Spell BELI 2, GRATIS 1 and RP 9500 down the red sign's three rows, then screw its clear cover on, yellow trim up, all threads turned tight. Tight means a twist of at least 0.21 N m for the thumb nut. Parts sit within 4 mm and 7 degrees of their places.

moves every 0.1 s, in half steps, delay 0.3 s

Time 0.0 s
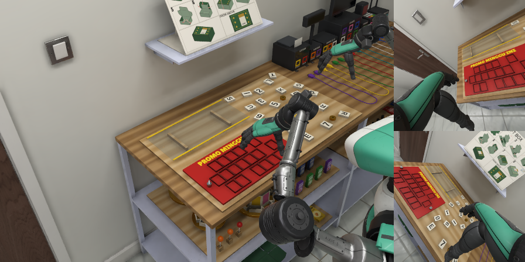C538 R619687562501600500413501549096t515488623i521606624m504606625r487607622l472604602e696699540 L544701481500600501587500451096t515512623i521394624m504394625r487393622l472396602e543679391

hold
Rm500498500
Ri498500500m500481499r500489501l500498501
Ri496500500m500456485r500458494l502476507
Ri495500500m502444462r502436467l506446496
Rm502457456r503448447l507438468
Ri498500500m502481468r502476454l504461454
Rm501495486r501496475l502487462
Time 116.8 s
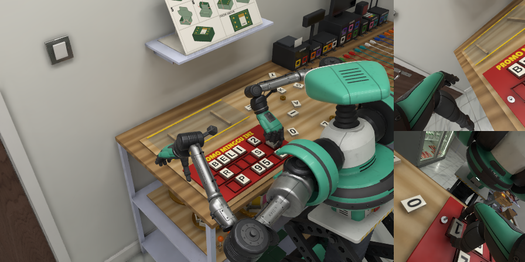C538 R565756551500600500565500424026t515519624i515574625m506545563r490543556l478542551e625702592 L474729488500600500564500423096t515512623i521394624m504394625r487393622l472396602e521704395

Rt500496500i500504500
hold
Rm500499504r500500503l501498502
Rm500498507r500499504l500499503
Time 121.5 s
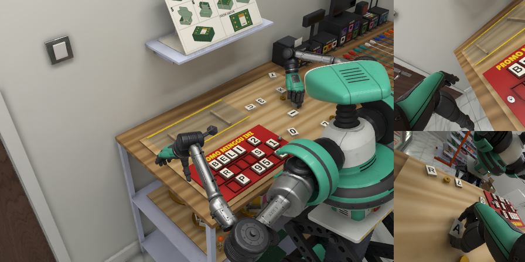C538 R603759623500600500518500402026t515518624i515575625m506544574r490541566l479540559e660705597 L474729488500600500564500423096t515512623i521394624m504394625r487393622l472396602e522704395

R491454485500510500500i501485497m500500497r500500497l501501498
R475450465500524500500m500500497l501501498
R458454442500540500500m500500497r500500497l501501498e526482494
R444472422500556500500m500500497l500500498e535490495
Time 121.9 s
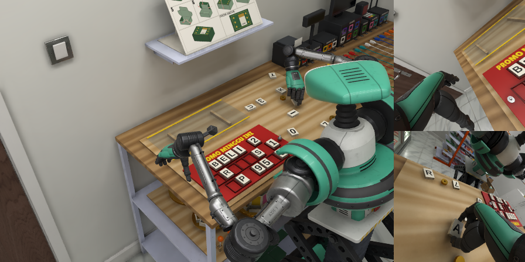C538 R602753621500600500515500401024t515520624i515573625m506544570r490540562l479540556e661703597 L474729488500600500564500423096t515512623i521394624m504394625r487393622l472396602e522704395

R435486409498566501500e539494493
R430496402498570501500m500500497r500501497l500500498
R427496400498572501500
R427502400496572502500
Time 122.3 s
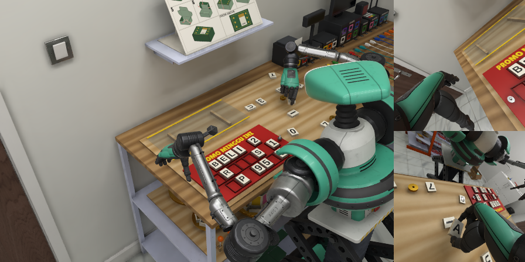C538 R591747606501600501477501403024t515520624i515573625m506544566r490540559l479540553e667701596 L474729488500600500564500423096t515512623i521394624m504394625r487393622l472396602e521705395

R427500400497572504500m500501498r500501499l500501499e515492495
R427500400499572503500e501478497
R427500401499572503500
R431498404499568503500r499501499
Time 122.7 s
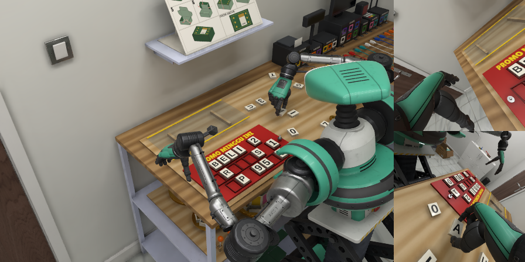C538 R575746585501600501431501427024t515520624i515573625m506544564r490541557l479541552e672700594 L474729488500600500564500423096t515512623i521394624m504394625r487393622l472396602e521704395

R435500409499564503500
R437500412499562503500e426448502
R438500414499560503500e406450497
R435500413501560502500e381470496
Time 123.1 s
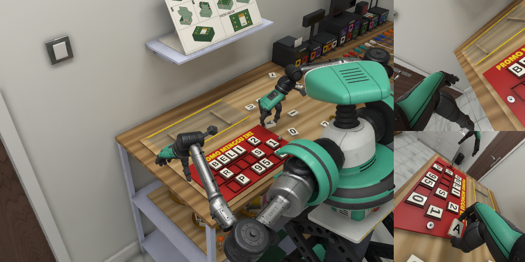C538 R561746565501600500405501469024t515520624i515573625m506545563r490542556l478542551e664693595 L474729488500600500564500423096t515512623i521394624m504394625r487393622l472396602e521704395

R430500407500566500500e356468479
R427500401500570500500
R427496400501572502500
R432500402501568502500
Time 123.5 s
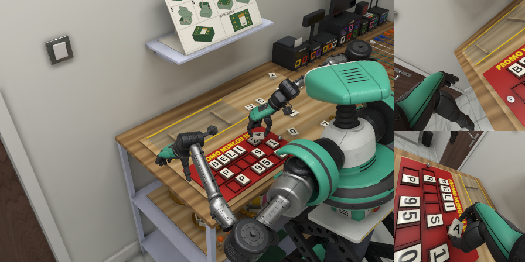C538 R549747549501600500400501508024t515520624i515573625m506545563r489543556l478542551e648686595 L474729488500600500564500423096t515512623i521394624m504394625r487393622l472396602e521704395

R437504412501562502500
R448510427501552502500e393512413
R460516443501540502500e421536435
R474518459500528500500e444546456
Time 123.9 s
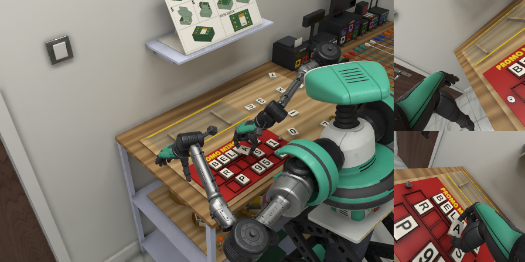C538 R532747526501600500420501560024t515520624i515573625m506545563r489543556l478542551e607680576 L474729488500600500564500423096t515512623i521394624m504394625r487393622l472396602e521704395

R485516478500516500500e468534475
R493512490e484526490
R498508496498502501500e494522501
R500504500e498520505
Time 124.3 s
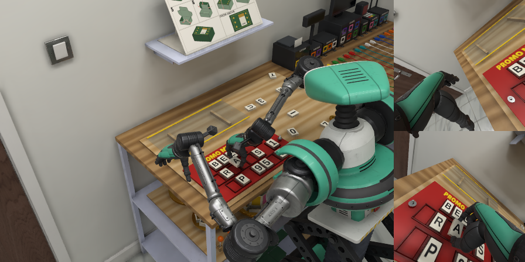C538 R526750517501600500436500577024t515520624i515573625m506545563r489543556l478542551e593687565 L474729488500600500564500423096t515512623i521394624m504394625r487393622l472396602e521704395

Re498520505
hold
hold
hold
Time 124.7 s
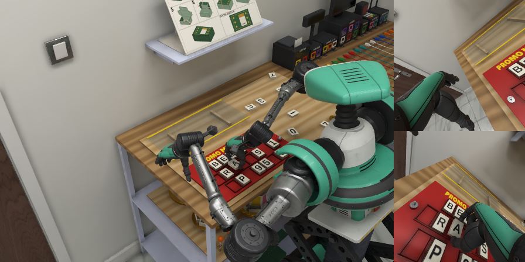C538 R525751516500600499436501577024t515520624i515573625m506545563r489543556l478542551e593692566 L474729488500600500564500423096t515512623i521394624m504394625r487393622l472396602e521704395

hold
R501506502500498500500
R499514503
R499520503500498500500e500516504
R501520502t500511498i501489498e496524502
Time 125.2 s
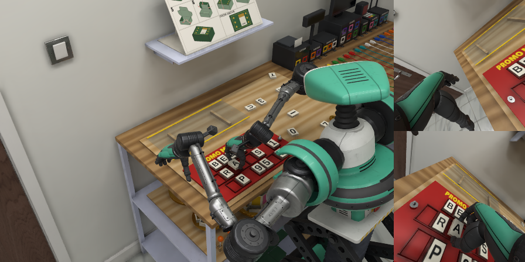C538 R525751516500600500436500577024t515520624i515573625m506545563r489543556l478542551e593693566 L474729488500600500564500423096t515512623i521394624m504394625r487393622l472396602e521705395

R503514501t500504500i501496500e500518504
R500508500t500499500i500501500e498510501
Rt500499500i500501500
Rt500501500i500499500
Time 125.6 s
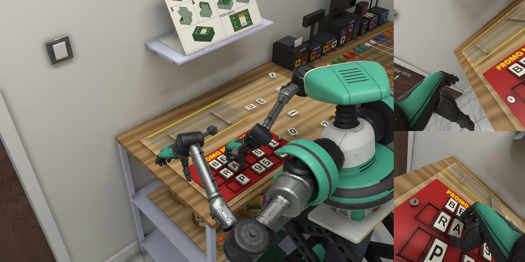C538 R525755517500600500435501576025t515520624i515574625m506545563r489543556l478542551e592697567 L474729488500600500564500423096t515512623i521394624m504394625r487393622l472396602e521705395

R500498500t500501500i500501500
R500494500t500497500i500504500
Rt500496500i500505500
hold
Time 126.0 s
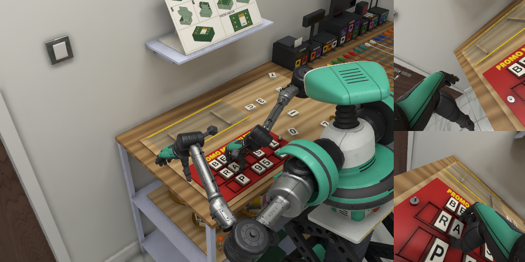C538 R525756517500600500435500576027t515518624i515575625m506545563r489543556l478542551e592697567 L474729488500600500564500423096t515512623i521394624m504394625r487393622l472396602e521705395

Rm500499505r500500503l500499501
Rm500498507r500499504l501498505
Rm500498508r500498507l500499504
Rm500500506r500499504l500499503
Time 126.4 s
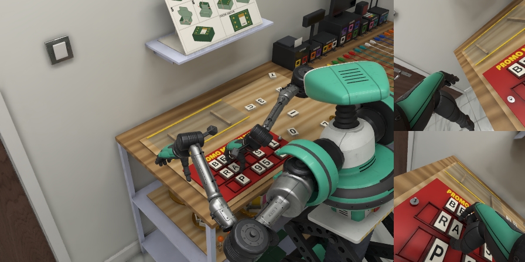C538 R525755517500600500435500576033t515514624i515579625m506545563r489543556l478542551e592697567 L474729488500600500564500423096t515512623i521394624m504394625r487393622l472396602e521705395

R502498499m500501505r500501503l500500502
R502490499r500500502
R501480502l501500502
R505470515r500500502
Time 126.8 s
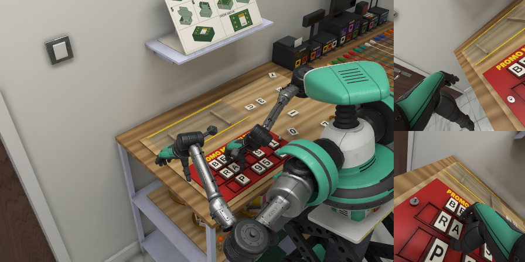C538 R525755517500600500435500576032t515514624i515580625m506543572r490541562l478540555e592697567 L474729488500600500564500423096t515512623i521394624m504394625r487393622l472396602e521705395

R513464533500504500500t500499500i500501500r500500502l500500502
R523470558500506500500l500500502
R529480581500508500500r500499501
R535490603500510500500e566492562
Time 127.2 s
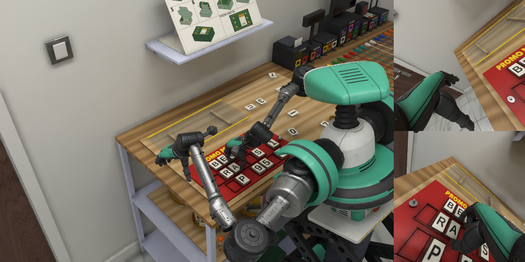C538 R526751518500600500435500576033t515514624i515580625m506544574r490541564l478540557e593695568 L474729488500600500564500423096t515512623i521394624m504394625r487393622l472396602e521705395

R541496616500512500500e579494565
R544498618502514499500e583498560
R545500620502514499500e584506553
R541498620500512500500e587504545
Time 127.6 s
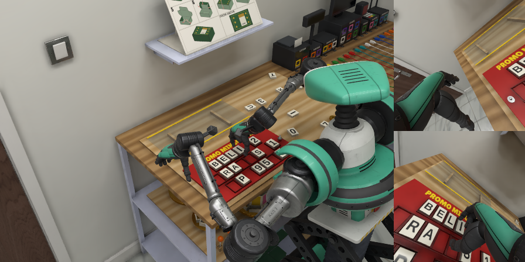C538 R532747538500600500441500581034t514513624i515580625m506544574r490540566l478540559e609693582 L474729488500600500564500423096t515512623i521394624m504394625r487393622l472396602e521704395

R542500619500512500500e588506538
R542498619500514500500e584504529
R543500621502514499500
R543500621502514499500
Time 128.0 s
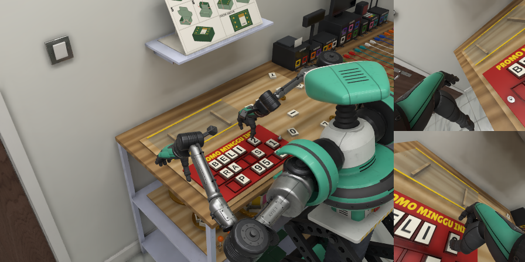C538 R542747564500600500449500586034t514513624i515580625m506544574r490540566l478540559e628694592 L474729488500600500564500423096t515512623i521394624m504394625r487393622l472396602e522704395

R542500619500512500500
R542498619500512500500e565506507
R542498619500514500500e559502503
R542498619500514500500e549506501
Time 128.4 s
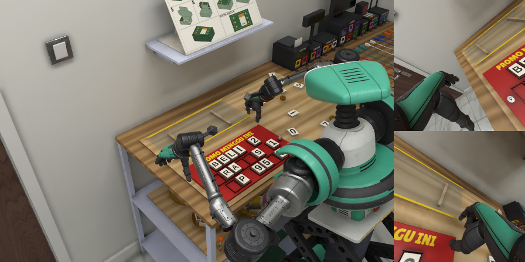C538 R551747590500600500458500591034t514513624i515580625m506544574r490540566l478540559e645697596 L474729488500600500564500423096t515512623i521394624m504394625r487393622l472396602e522704395

R542498619503512501500e544506499
R542500619503512501500
R542498619500514500500
R544500618500514500500
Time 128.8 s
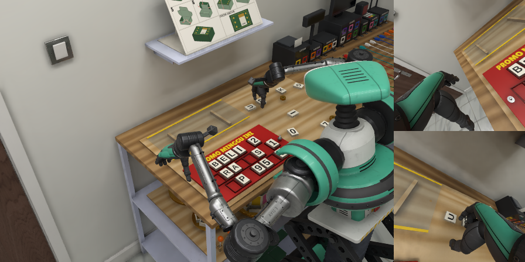C538 R560747615500600499467501594034t514513624i515580625m506544574r490540566l478540559e656698597 L474729488500600500564500423096t515512623i521394624m504394625r487393622l472396602e521705395

R542500619503514501500
R542498619503514501500e498502501
R542498619502512499500e485496500
R542498619502512499500
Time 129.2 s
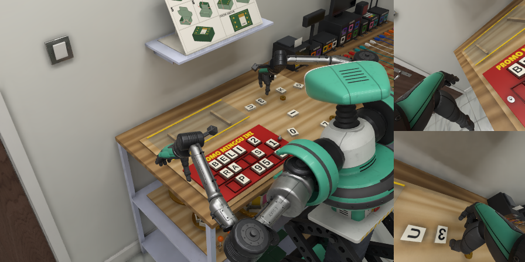C538 R569747641500600499476501597034t514513624i515580625m506544574r490540566l478540559e659700597 L474729488500600500564500423096t515512623i521394624m504394625r487393622l472396602e521704395

R541498616503514501500
R538508606503512501500
R530510592503510501500
R521520569503508501500
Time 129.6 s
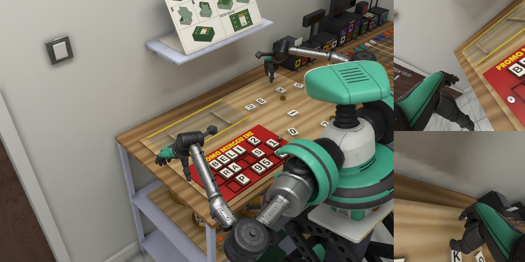C538 R578747667501600499485501599034t514513624i515580625m506544574r490540566l478540559e654700597 L474729488500600500564500423096t515512623i521394624m504394625r487393622l472396602e522704395

R514526549503506501500
R506524528
R501516511
R499510503
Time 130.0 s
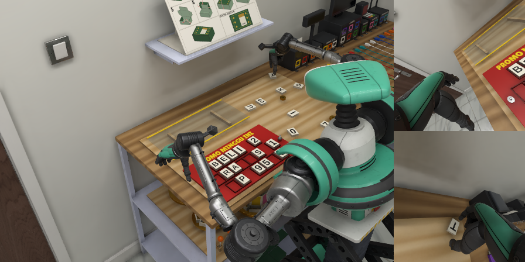C538 R585750685500600500492500600034t514513624i515580625m506544574r490540566l478540559e644703597 L474729488500600500564500423096t515512623i521394624m504394625r487393622l472396602e522704395

hold
hold
hold
hold
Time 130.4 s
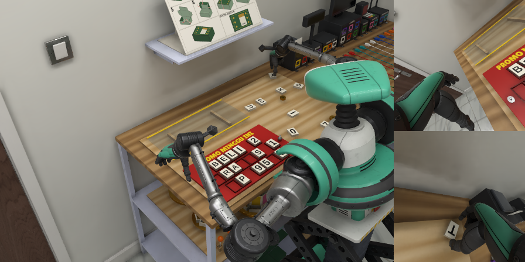C538 R585754688500600500493500600034t514513624i515580625m506544574r490540566l478540559e642705597 L474729488500600500564500423096t515512623i521394624m504394625r487393622l472396602e522704395

R499508498
R497516499499498498500
R497524499
R499524498t501503500i501497500
R500518500t501505500i501495500
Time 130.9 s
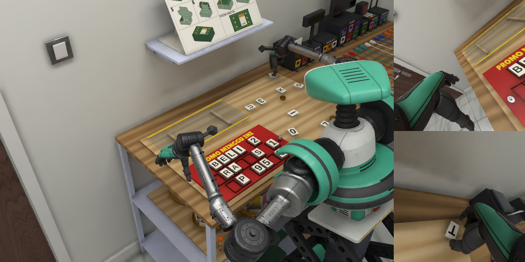C538 R585755688500600500493500600034t514513624i515580625m506544574r490540566l478540559e642705597 L474729488500600500564500423096t515512623i521394624m504394625r487393622l472396602e521704395

R500510500i500495500
Rt500504500i500495500
Rt500504500i500496500
Rt500504500
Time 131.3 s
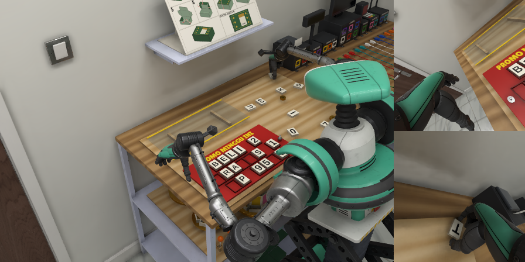C538 R585759688501600500492500600029t515516624i515577625m506544574r490540566l478540559e641707597 L474729488500600500564500423096t515512623i521394624m504394625r487393622l472396602e521704395

Rt500503500i500497500
Rt501508499i501491499m500500498r500500498l501500498
R500492500t501513497i502486497m500500497r500500497
R499482498t501514497m500500497l501501497
R498464492500496500500t500516497i501485497m500500497r500500497
R496452482500488500500t501516497m500500497r500500497l501500498e530474503
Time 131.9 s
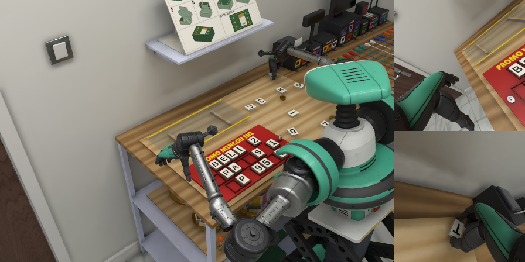C538 R585759688501600500492500600025t515518625i515574626m506544574r490540566l478540559e641707597 L474729488500600500564500423096t515512623i521394624m504394625r487393622l472396602e521704395

R489450457500472500500m500500497l500500498e557472504
R479458431498454501500m500500497r500500497l500500498
R472470407498438501500
R466488390500428500500t501515497m500500497r500501497l500501498
